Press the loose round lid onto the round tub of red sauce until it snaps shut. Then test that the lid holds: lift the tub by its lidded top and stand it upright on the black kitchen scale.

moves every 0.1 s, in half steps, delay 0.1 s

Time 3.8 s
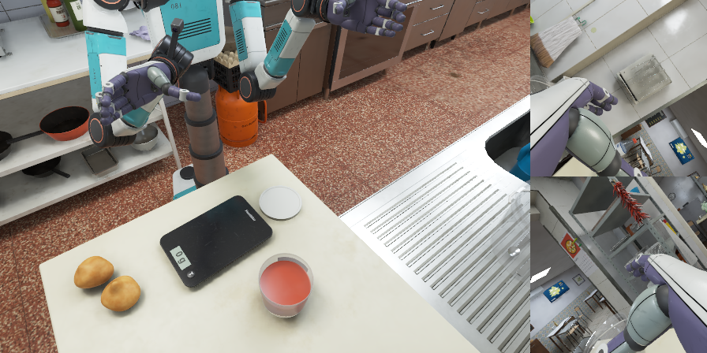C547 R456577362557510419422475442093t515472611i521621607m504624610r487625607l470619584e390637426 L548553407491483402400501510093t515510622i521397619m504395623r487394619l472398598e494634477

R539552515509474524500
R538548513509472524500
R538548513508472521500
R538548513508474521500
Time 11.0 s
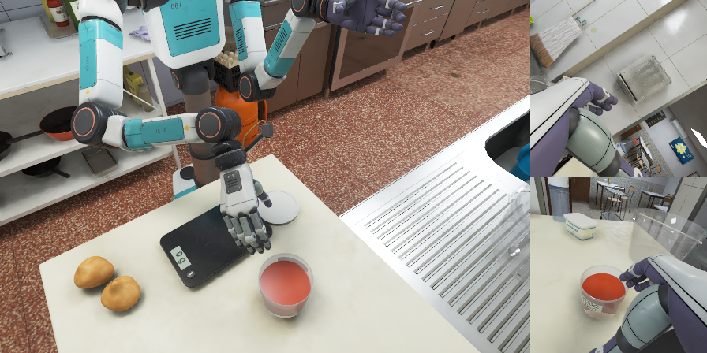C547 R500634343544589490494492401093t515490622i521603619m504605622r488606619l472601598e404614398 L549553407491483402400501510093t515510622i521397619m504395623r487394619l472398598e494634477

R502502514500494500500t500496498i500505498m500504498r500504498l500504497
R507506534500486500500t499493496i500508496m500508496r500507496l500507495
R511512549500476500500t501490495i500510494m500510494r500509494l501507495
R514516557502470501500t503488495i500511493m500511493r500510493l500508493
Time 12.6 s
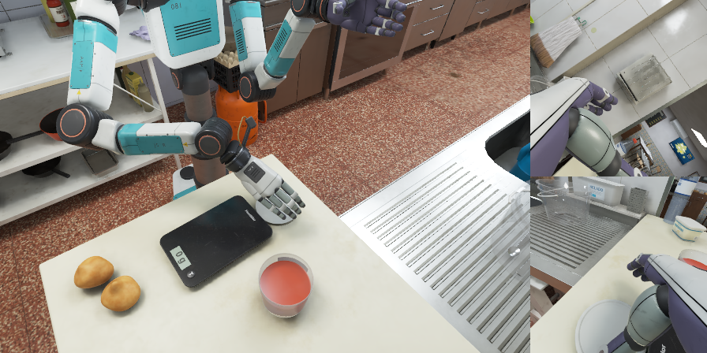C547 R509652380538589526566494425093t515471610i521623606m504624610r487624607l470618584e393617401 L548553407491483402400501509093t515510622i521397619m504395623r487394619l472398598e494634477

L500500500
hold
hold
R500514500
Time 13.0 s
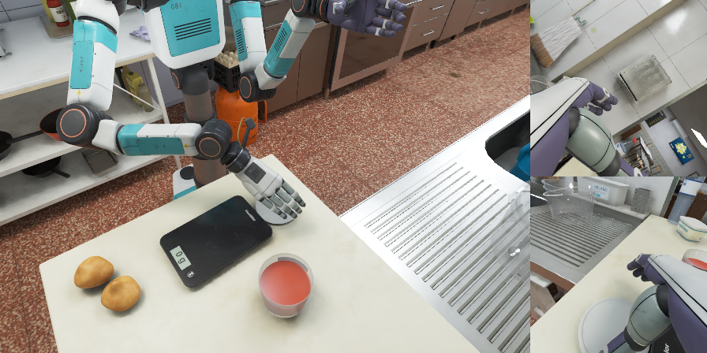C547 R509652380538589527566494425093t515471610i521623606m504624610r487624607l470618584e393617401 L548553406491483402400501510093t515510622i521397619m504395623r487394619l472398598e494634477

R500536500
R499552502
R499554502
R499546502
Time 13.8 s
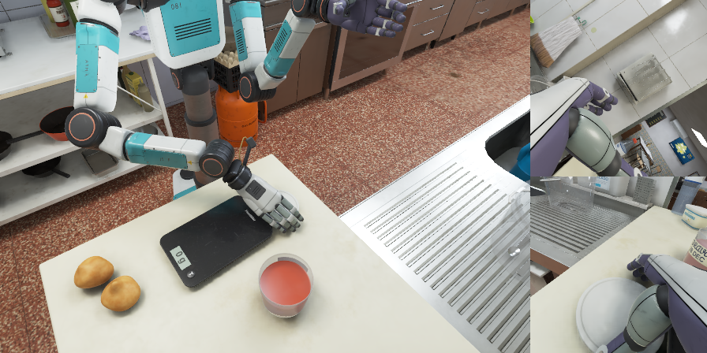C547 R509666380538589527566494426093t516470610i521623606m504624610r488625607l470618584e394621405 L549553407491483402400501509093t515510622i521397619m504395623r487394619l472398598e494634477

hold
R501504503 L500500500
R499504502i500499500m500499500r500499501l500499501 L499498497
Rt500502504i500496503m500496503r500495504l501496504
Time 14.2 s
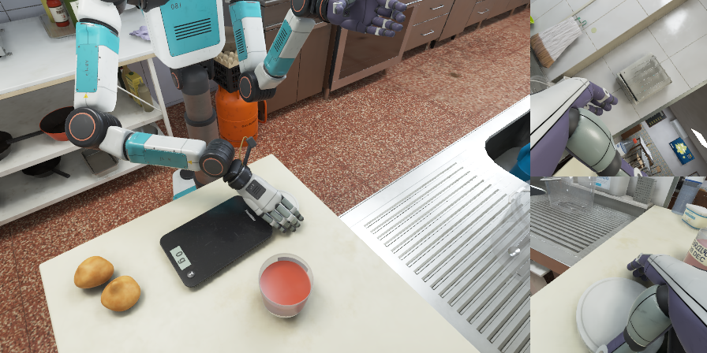C547 R509666380537589527566494425093t515470610i521622606m504624610r488625606l470618585e395621404 L548553407491483402400501510093t515510622i521397619m504395623r487394619l472398598e494634477

Rt500508506i500492506m500493506r500492506l501494506
Rt499512507i500490507m500490507r500489508l501492508
Rt499514508i500489507m500489507r499486509l501491508
Ri500489507m500488507r499484509l500490508 L501500503
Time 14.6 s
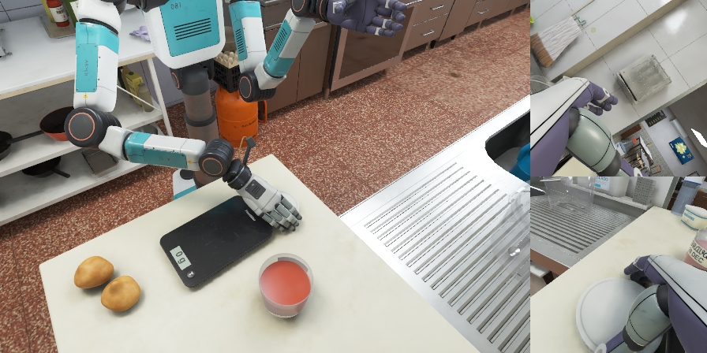C547 R509666380538589526566494425093t517475614i521612614m504615617r488620612l471609593e394621404 L548553406490483402400501510093t515510622i521397619m504395623r487394619l472398598e494634477

Rt498509505i500493505m500494503r499488506l500496503
Rt498509504m500493503r499489506l500496503
Rt498510504i500498501m499494502r499490505
Rt497512505
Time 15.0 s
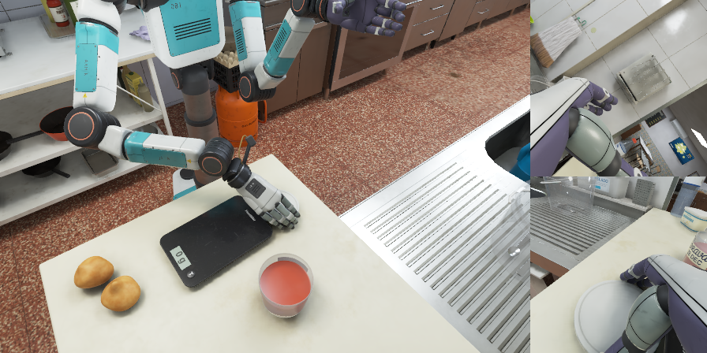C547 R509665380538589526566493426093t519478617i521605619m505610621r488614616l472602598e394621404 L548553407490483402400501510093t515510622i521397619m504395623r487394619l472398598e494634477

Rt496510504i500498501m499498501r499491504
Rt496510502i500496501m499495501
Rt496511502i500496501
Ri500495501r499489504l500496502
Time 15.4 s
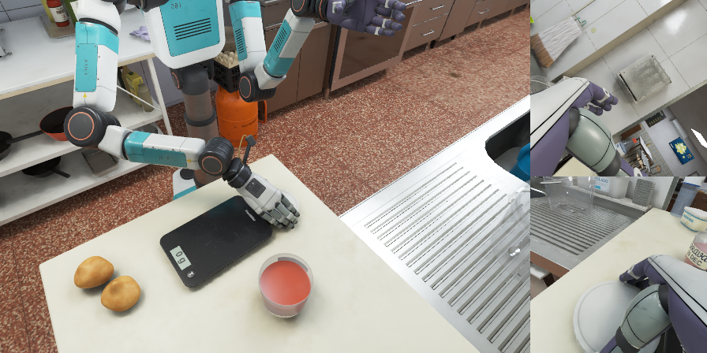C547 R509664380538589526566494426093t520481618i521601620m504609621r488614616l472602598e394621404 L548553407491483402400501510093t515510622i521397619m504395623r487394619l472398598e494634477

Rt494508502i500496501m500494501r499485504
Rm500494502r499486503
hold
R497520507
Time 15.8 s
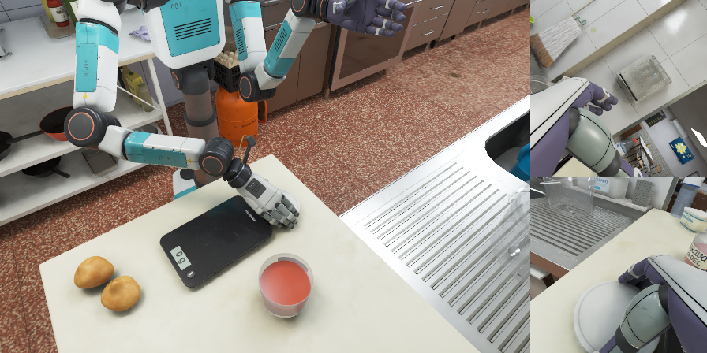C547 R509664380538589526566493425093t521483618i521599620m504609622r489609616l472598600e394621404 L548553407490483402400501510093t515510622i521397619m504395623r487394619l472398598e493634477

R498518505i500500501m500492502r498491503
R498514505t493506501r498506498
R500510504
R500504504m501494501r498505498
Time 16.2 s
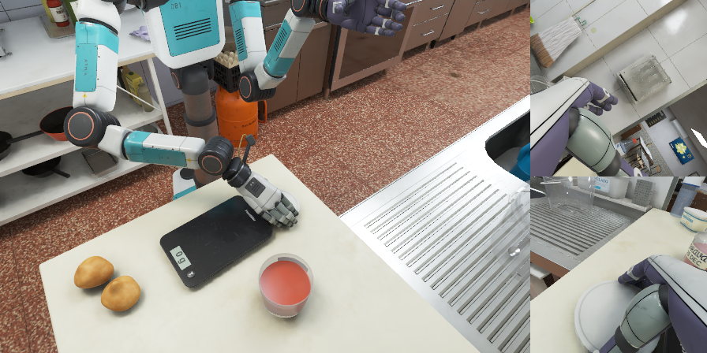C547 R509664380538589526566494425093t520483619i521599621m504610622r488612615l472598600e394621404 L548553407491483402400501509093t515510622i521397619m504395623r487394619l472398598e494634477

R501500503r499499500
R499496502
R499488502t496505501m501492502r500501500
R499480502t499504501l500505497
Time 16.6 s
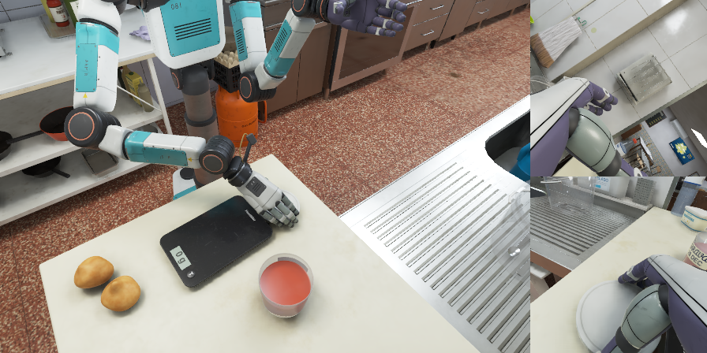C547 R509663380537589527566495425093t517484619i521599620m504611621r488612615l471598600e394621404 L549553407491483402400501509093t515510622i521397619m504395623r487394619l472398598e494634477

R502470501
R504464502i500499501m500492502r500498501l500504497
R504462500 L500500500
R505460498
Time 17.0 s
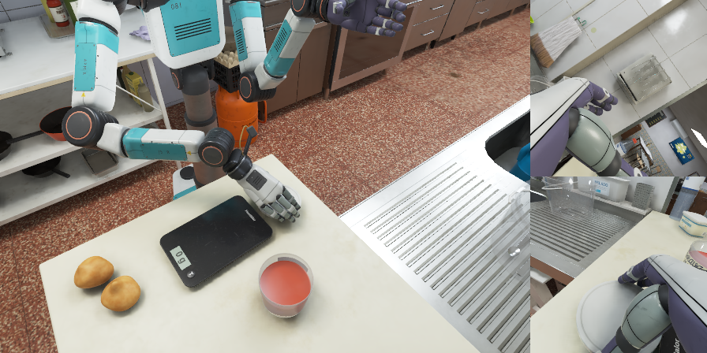C547 R510656380538589527566494425093t517485619i521598621m504611621r488613615l471603597e395619402 L548553407491483402400501509093t515510622i521397619m504395623r487394619l472398598e494634477

R502470496t500503500m500491502l500501500
R501486498
hold
hold
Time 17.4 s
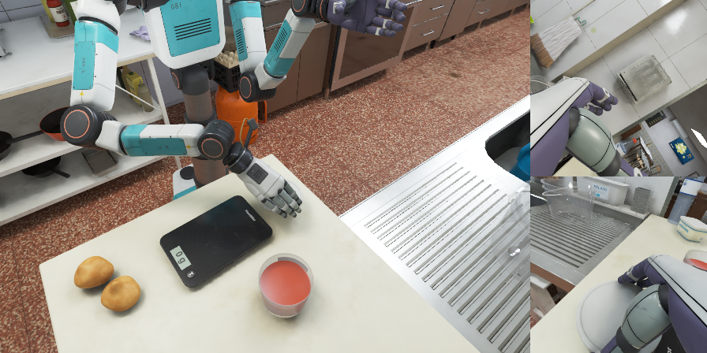C547 R511652380538589527566494425093t519484618i521598621m504611621r488612616l471604597e395617401 L548553406491483402400501510093t515510622i521397619m504395623r487394619l472398598e494634477

hold
Rm500491502r500499500l500499501
R499498497500502500500
R495486487500508500500
R491472472500514500500t499503501r500502499l500499501e495488491
R487462457498522499500
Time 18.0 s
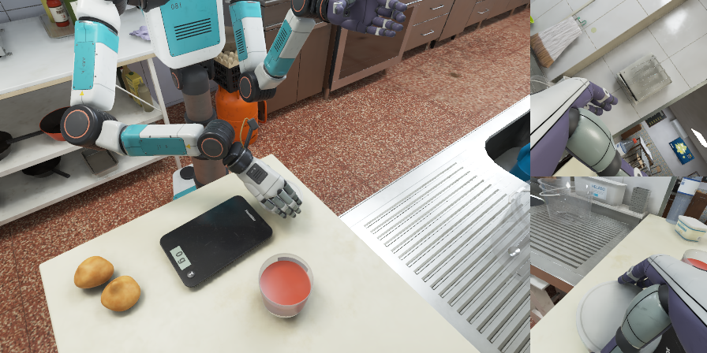C547 R510650378539589525563494423093t519484618i521598621m503611621r488611616l471603597e395616400 L549553406491483402400501510093t515510622i521397619m504395623r487394619l472398598e494634477

R484458449499528497500
R482460448499532497500
R483466446499534497500 L499500502
R483472444499534497500 L499500497
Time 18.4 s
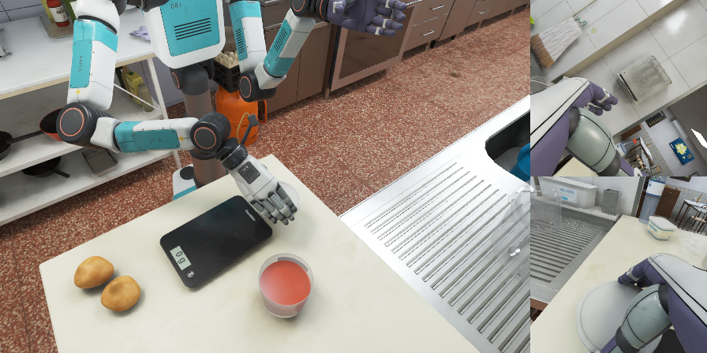C547 R507643368544588517548493412093t519484619i521598621m503611621r487613615l471602598e394615400 L548553407491483402400501509093t515510622i521397619m504395623r487394619l472398598e493634477

R482476443498534499500
R482478443498534499500
R483482444499532497500
R483488444499532497500
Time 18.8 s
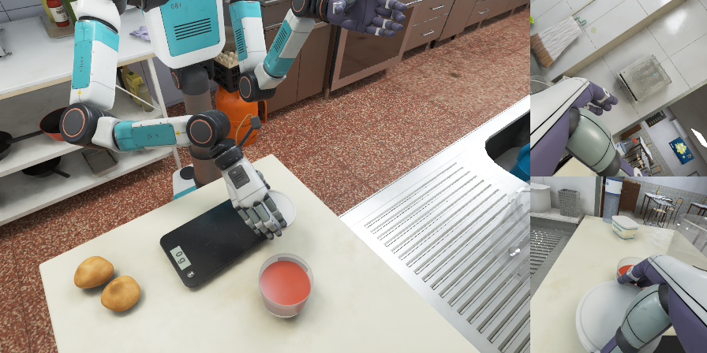C547 R503637355548588504524492403093t519484619i521598621m503611621r487613615l471602598e396616400 L548553406490483402400501510093t515510622i521397619m504395623r487394619l472398598e493634477

R485490445498534499500e522494495 L501500503
R483492440498534499500
R482496437499532497500
R483500440501530498500
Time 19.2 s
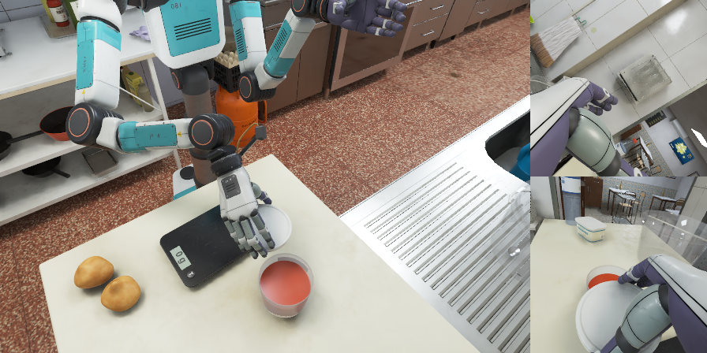C547 R499635339549587490495491400093t519484619i521598621m503611621r488613615l471602598e402615399 L549553407491483402400501510093t515510622i521397619m504395623r487394619l472398598e494634477

R483500444498526499500
R486498452498520499500
R490500465500514500500
R495500482500508500500
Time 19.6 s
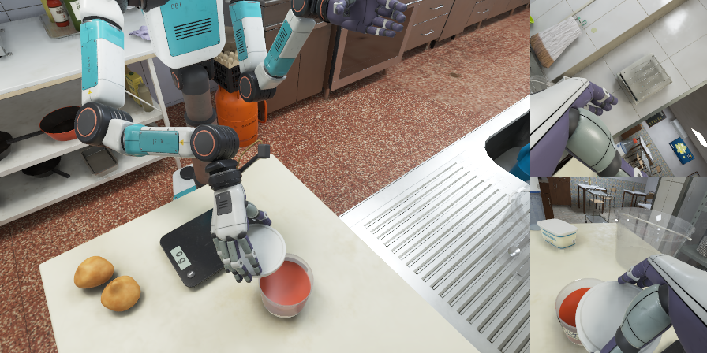C547 R496635327547586482478491403093t519484619i521598621m503611621r488613615l471602598e407613398 L549553407491483402400501509093t515510622i521397619m504395623r487394619l472398598e494634477

hold
hold
hold
R502500501498500499500
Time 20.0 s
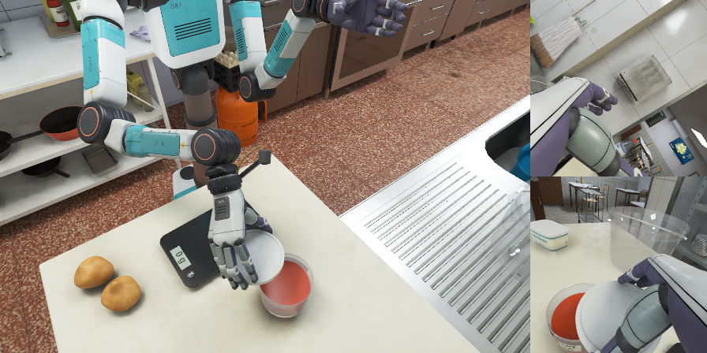C547 R495635326546586481476491403093t519484619i521598621m503611621r488613615l471602598e407613398 L549553407491483402400501509093t515510622i521397619m504395623r487394619l472398598e494634477

R514506493498500495500
R528514486498500490500
R538518480495500487500
R542522479496500485500
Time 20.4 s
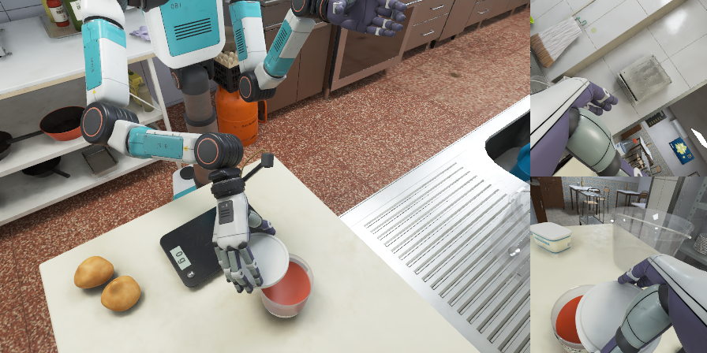C547 R499637324550584480475491403093t519484619i521598621m503611621r488613615l471602598e410614399 L549553407491483402400501509093t515510622i521397619m504395623r487394619l472398598e494634477

R536520483498500486500
R525518489496500489500
R516514494
R513516495 L500498500
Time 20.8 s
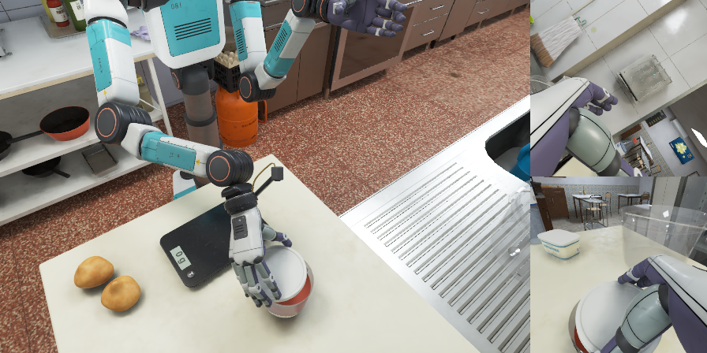C547 R507642320558578477474491404093t519484619i521598621m503611621r488613615l471602598e417615401 L548553407490483402400501510093t515510622i521397619m504395623r487394619l472398598e493634477

R517510497e514492498 L503500499
R513504499
R510498498
R507500499
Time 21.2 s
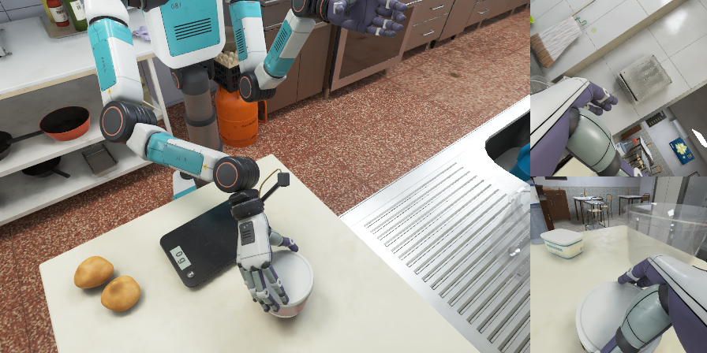C547 R510644319558578477475491404093t519484619i521598621m503611621r488613615l471602598e419613400 L549553407491483402400501509093t515510622i521397619m504395623r487394619l472398598e493634477

R507502499501502507500
R505504498505502513500
R505504498504500515500t498503500m501490502l500499500
R504508500503500517500
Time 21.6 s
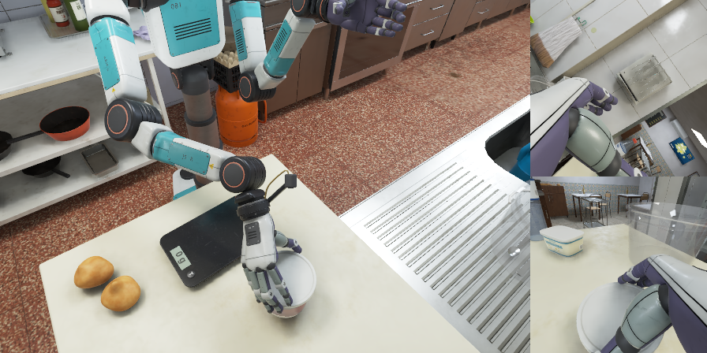C547 R511645319553582478474491404093t519484619i521598621m503610621r488613615l471602598e424611400 L548553407491483402400501509093t515510622i521397619m504395623r487394619l472398598e493634477

hold
Rt498503501m501492502l500503498
hold
hold
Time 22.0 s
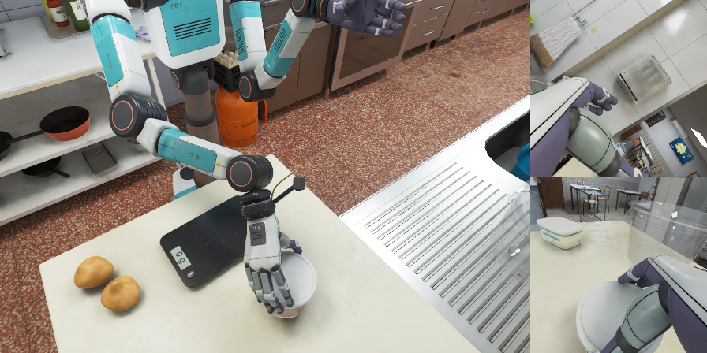C547 R512645319548585479475491404093t519483618i522598621m504610621r488613615l471603597e426609400 L548553407491483402400501509093t515510622i521397619m504395623r487394619l472398598e493634477

Rt498502500m500496501l500500501
Rt500500499m499500500l500498501
Ri500501500m500501500l500499501
Rt500499500m500500499r500501499
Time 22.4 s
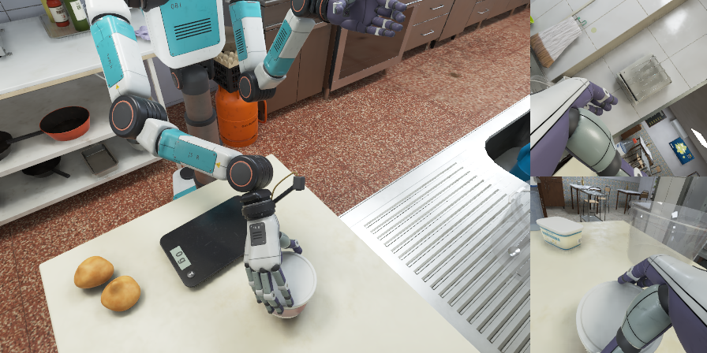C547 R512645319548585479475491404093t519483618i522598621m503612621r488613615l471603597e426609400 L548553407491483402400501510093t515510622i521397619m504395623r487394619l472398598e493634477

R500502500t499498499i500502499m501500499r500502499l500501499
Rm500501499r500503498l500503498
Rt498496498i500505498m500504497r500506496l500504497
R500498500t499492497i500512494m500506495r500507495l500507494
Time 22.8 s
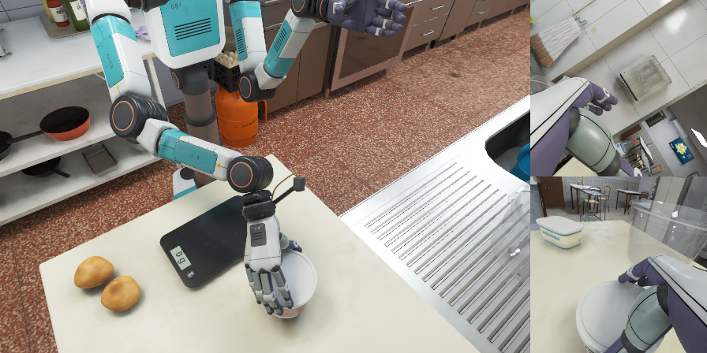C547 R512646319548585479475491404093t518481617i522600620m503613620r487616613l471605596e426610400 L548553407491483402400501509093t515510622i521397619m504395623r487394619l472398598e493634477

Rt498491495i499518489m500506495r500508494l500507494
Rt499496498i499513491l500506495
Rt500499499l500503498
Ri500501499m501500500r500500501l500502498 L499498502
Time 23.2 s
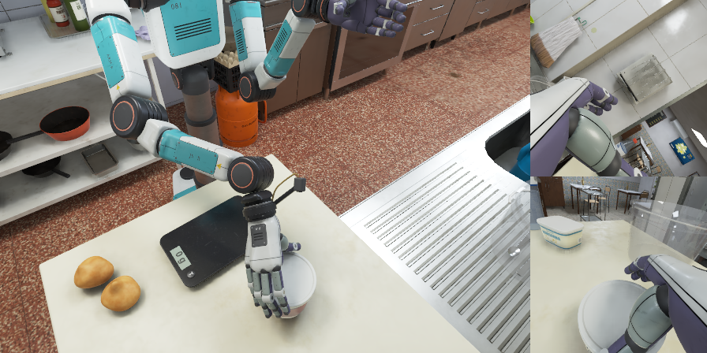C547 R512646319548585479475491404093t515473614i521618610m503620614r487624607l471613589e427609400 L549553407491483402400501509093t515510622i521397619m504395623r487394619l472398598e493634477

R500494500t500501501r500498501
R498484499t501502501r500497502 L499500497
R498472499503498503500r500497502
R496466500505498509500t500501500r500498502
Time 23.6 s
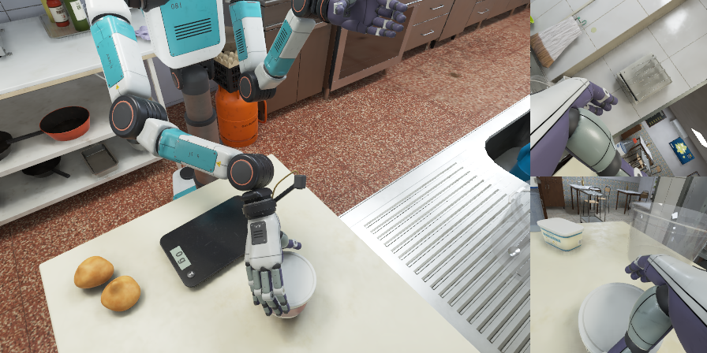C547 R512644319548586480475491404093t515475615i521617610m504619614r487622608l471614588e426609399 L549553406490483402400501510093t515510622i521397619m504395623r487394619l472398598e493634477

R497466501507500510500r500498502
R497472501505500509500
R499480502504498506500
hold
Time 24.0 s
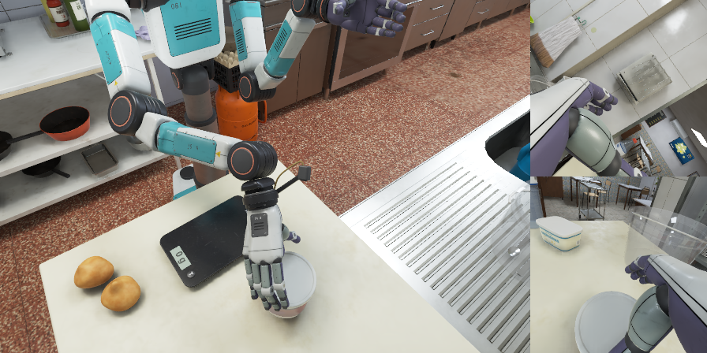C547 R511637319542589483476493403093t515476615i521617610m504619614r487620610l471614588e428605397 L548553406491483402400501510093t515510622i521397619m504395623r487394619l472398598e493634477

hold
R500498500
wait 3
L500498500
hold
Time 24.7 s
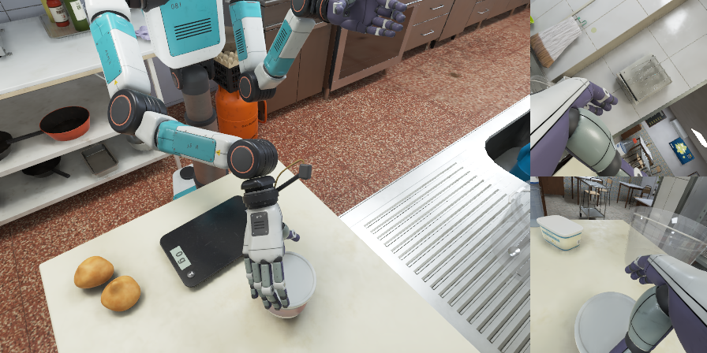C547 R511637319542590484477494403093t514476615i521617610m504619614r487620611l471614588e428605397 L548553407491483402400501509093t515510622i521397619m504395623r487394619l472398598e493634477

R497498501
hold
R497498501
hold
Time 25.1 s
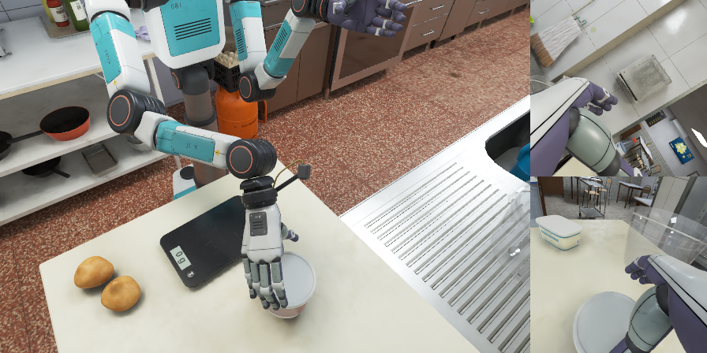C547 R510637319542590484477494403093t514476615i521617610m504619614r487620611l471614588e427605397 L548553407490483402400501510093t515510622i521397619m504395623r487394619l472398598e493634477

R504500500t516510505i501504498m500502499
R504498502t547537504i503510494m500509497r499504498l499500500 L502500501
Rt562566490i504514491m500518493r498510493l496502498
Rt547588469i504514489m500525486r496518486l492504495
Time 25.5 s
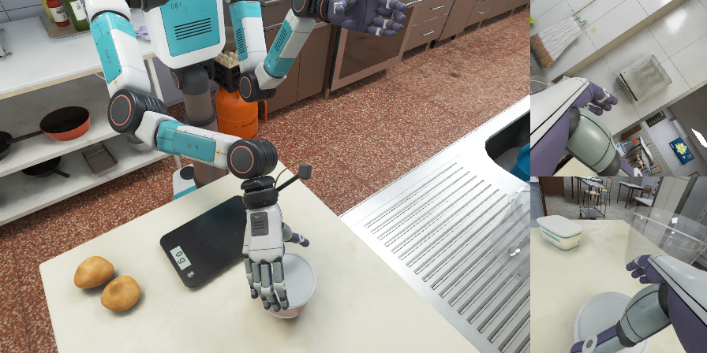C547 R511637319542590484477494403093t561508619i524627605m504629611r487624608l470615588e428604397 L549553407491483402400501509093t515510622i521397619m504395623r487394619l472398598e494634477

Rt505589458m500521486r496513489l492503496
Rt481564465i502508492r497509491l493504494
R496500500499502502500t479532484i501505495m500502498r499506494l497501499
Rt488507499i497493507m500492507r500503497
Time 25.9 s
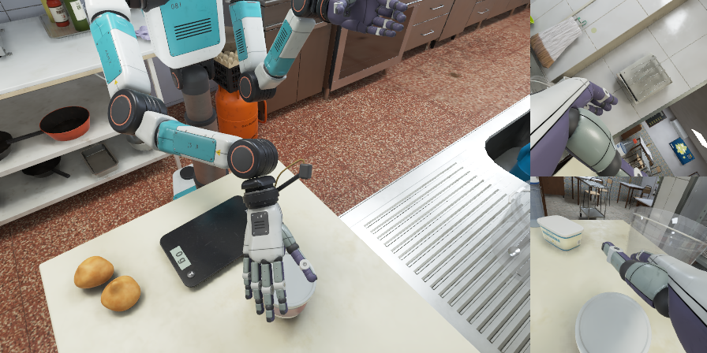C547 R511637319541590484476493403031t567598575i527639594m504649598r483639595l461619582e428604397 L549553407491483402400501509093t515510622i521397619m504395623r487394619l472398598e493634477

Rt492489511i491465525m499460523r500486511l500493507
Rt485474514i491434528m500416515r503434523l504465519
Rt474462507i496424514m502406488r506406502l513431510
Rt467459495i499450502m503431467r508415474l516428487
